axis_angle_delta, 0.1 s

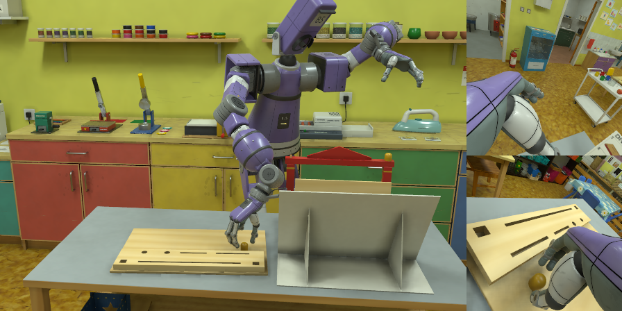R 577 -364 39, 2 1 -100, 10 -99 -1, 41, tips 15 19 124, 24 75 125, 6 76 125, -10 40 66. L 477 245 513, 64 -40 -65, -53 -85 0, 96, tips 15 12 123, 21 -106 124, 4 -106 125, -13 -107 122. Base. Camera 1888 -828 704, -92 30 -27, 31 95 0

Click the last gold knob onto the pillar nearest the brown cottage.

right position: 0.0 0.0 -0.9; rotation: -0.36 -0.93 0.11 0.1; gripper: 4.2; thumb: 0.0 0.0 0.0; middle: 0.0 -0.1 0.0; ring: 0.0 0.0 0.0
left position: 0.0 0.0 0.0
